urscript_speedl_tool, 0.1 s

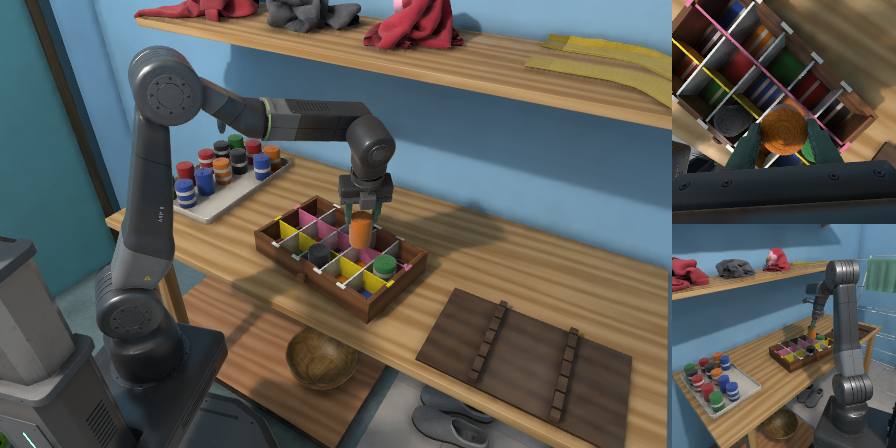R 63 594 827, -3 97 26, 99 0 11, 51. Base. Camera 768, 0 60 80, 100 -1 0

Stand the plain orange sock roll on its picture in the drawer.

speedl(in_tool([-0.015, 0.004, 0.002, 0.00, 0.00, 0.00]), a=5)
rq_move(172)
set_base([0.000, 0.000, 0.00])
